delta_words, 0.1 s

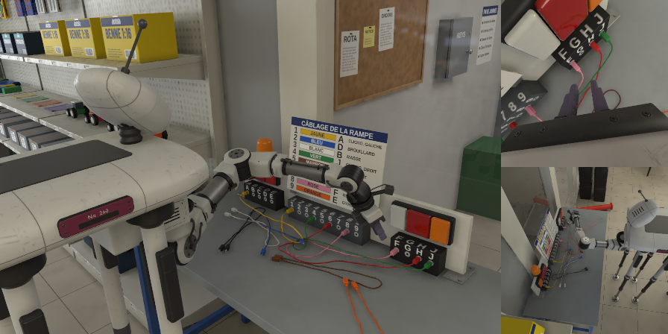R 362 668 1138, 45 89 10, 19 1 -98, 24. Base. Camera 800, -2 35 94, 100 6 0

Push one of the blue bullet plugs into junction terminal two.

R left 47 down 5 away 40 cw 16 tipleft 1 B500500500
